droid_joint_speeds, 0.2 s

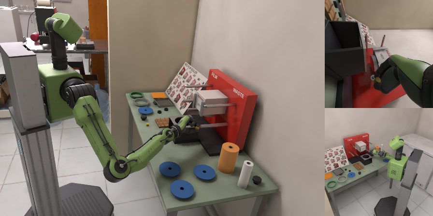R joints -1 50 108 -12 5, 595 -381 132, 85 -36 -39, 53 60 60, 9, tips 15 34 123, 24 59 125, 7 57 125, -10 43 56. Torso joints 542. Base. Camera -265 -1085 775, 59 68 -44, 78 -62 8

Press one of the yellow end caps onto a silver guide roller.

[0.05, -0.32, -0.48, 1.21, -0.87, 1.00, 0.000, 0.000, 0.000, 0.000, 0.000, 0.000, 0.000, 0.000, 0.000, 0.000, 0.000, 0.000, 0.000, 0.000, 0.000, 0.00]
